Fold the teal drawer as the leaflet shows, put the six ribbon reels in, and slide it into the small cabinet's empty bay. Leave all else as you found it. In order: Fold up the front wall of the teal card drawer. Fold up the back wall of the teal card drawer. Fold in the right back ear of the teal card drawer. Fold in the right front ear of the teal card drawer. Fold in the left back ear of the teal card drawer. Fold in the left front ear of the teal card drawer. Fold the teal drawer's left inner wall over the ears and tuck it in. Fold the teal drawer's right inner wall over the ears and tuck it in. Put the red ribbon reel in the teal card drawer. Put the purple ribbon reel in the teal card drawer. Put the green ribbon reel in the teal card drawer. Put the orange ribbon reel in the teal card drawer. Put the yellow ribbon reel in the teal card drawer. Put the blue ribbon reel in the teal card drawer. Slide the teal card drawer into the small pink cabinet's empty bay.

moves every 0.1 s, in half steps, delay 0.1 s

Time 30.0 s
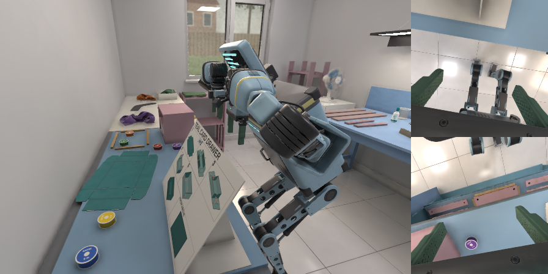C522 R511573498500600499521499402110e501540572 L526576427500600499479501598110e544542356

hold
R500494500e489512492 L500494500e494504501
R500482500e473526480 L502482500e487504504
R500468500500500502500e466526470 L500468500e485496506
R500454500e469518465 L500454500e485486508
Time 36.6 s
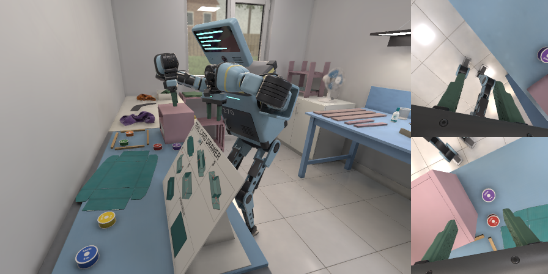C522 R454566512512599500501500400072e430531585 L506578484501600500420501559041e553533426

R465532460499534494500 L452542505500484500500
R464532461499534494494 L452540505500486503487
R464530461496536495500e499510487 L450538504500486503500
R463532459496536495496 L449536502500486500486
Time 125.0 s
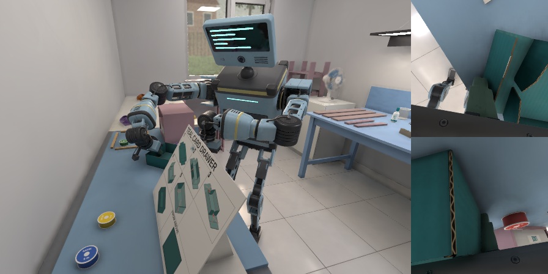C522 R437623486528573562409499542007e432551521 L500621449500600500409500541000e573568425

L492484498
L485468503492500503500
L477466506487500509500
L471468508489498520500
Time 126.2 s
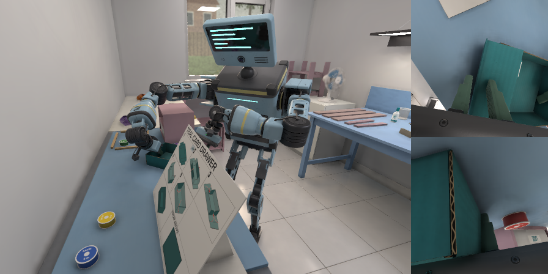C522 R437623486528573562409499542007e432551520 L489611452455588484415464538031e579568422

L473502506479490512500
L483502504
L493502500497498502500
L498502497500500500500
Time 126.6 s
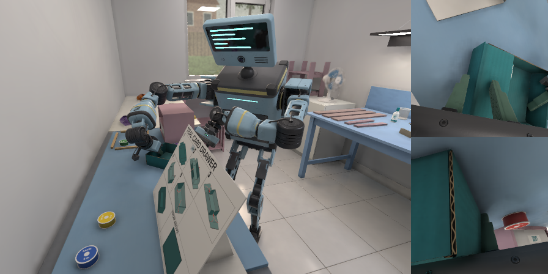C522 R437623486528573562409499542007e432551520 L485611453448580470417459537033e575569424

hold
hold
hold
L488508501489500491493
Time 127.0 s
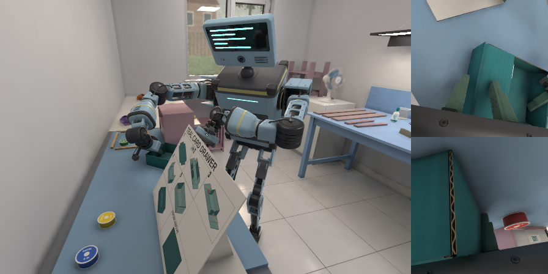C522 R437623486528573562409499542007e432551520 L485611453448580470417459537033e575570424

L481512504475498481496
L480516499470496477500
L484518491471496479497e443476534
L489520484471498479500
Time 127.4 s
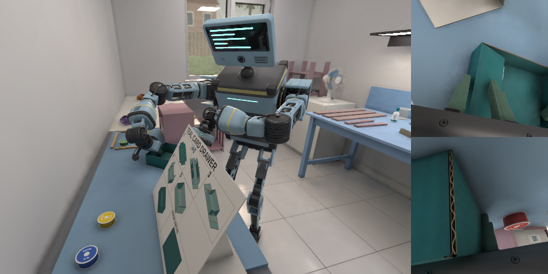C522 R437623485528573562409499542007e432551520 L482613453459579455412478541027e565567429

L490520478473498478490
L491522477477498484490
L491526477483500492495
L494530477489500498497
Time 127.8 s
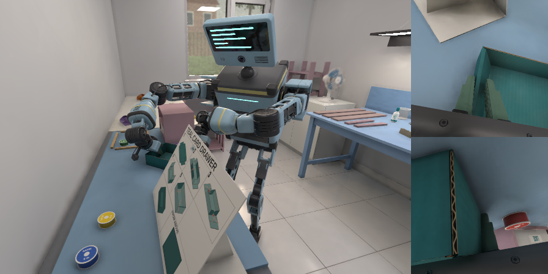C522 R437623485529573561410500543007e432551520 L480616449470573439409498542014e556563436

L496536483494500499500
L500534486
L501528487501498497500
hold
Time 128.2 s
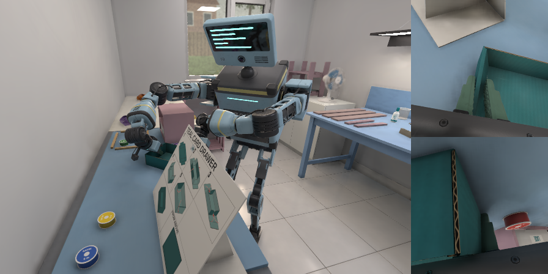C522 R437623485530573561410500544007e432551520 L480617448468570436410499544016e556564436

hold
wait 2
L498514489502498496507
L494506492502498496510
L492506496
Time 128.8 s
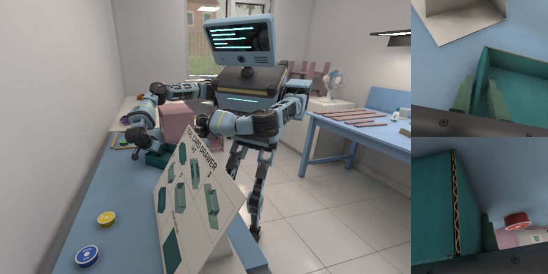C522 R437623485530573561410500544007e432551520 L480618447469570436410499543026e556564436

L494512502
L496516501e495504506
L499514498500500500497e497500502
L501510497
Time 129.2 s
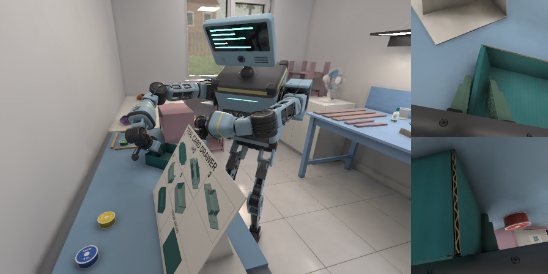C522 R437623485529573561410500543007e432551520 L478620448470571436410500543026e555565437

L502506496500500500497
L504500495
L505500494501498497497
L505500494
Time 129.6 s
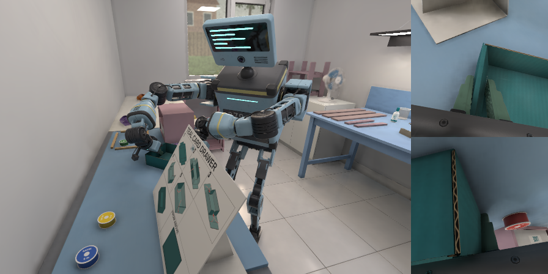C522 R437623485529573562410500543007e432551520 L479621447469571436410499543018e555565437

L505502494499500498497
hold
L503504493499498498497
hold
